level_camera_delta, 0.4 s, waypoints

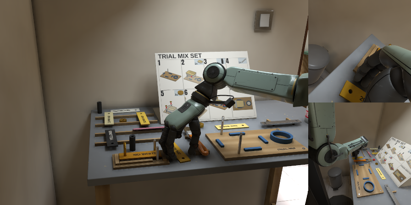R 92 450 808, 2 100 -3, -94 1 -34, 45, tips 19 24 149, 31 88 150, 8 88 150, -14 48 79. Base. Camera 472, 0 33 94, 100 -1 0

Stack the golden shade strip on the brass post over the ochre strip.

R500501500500500500493t500504500i500496500m500496500r500500499 B500500500
